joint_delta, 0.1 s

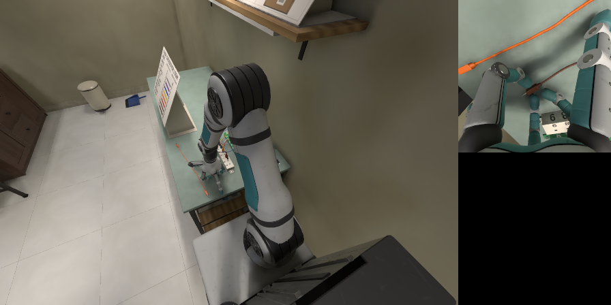R joints -5 28 126 -1 26 78, 470 34 2, -1 -1 -100, 30 -95 0, 25, tips 0 -20 132, 110 -36 131, 12 17 132, -12 16 132, -112 -37 129. Torso joints 640. Base. Head -25 51. Camera 11 155 780, 57 -27 -78, -42 -91 0

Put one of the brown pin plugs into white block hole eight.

R499504501500493500501t500500500i503499497m500500500r500500500l500500500 B500500500
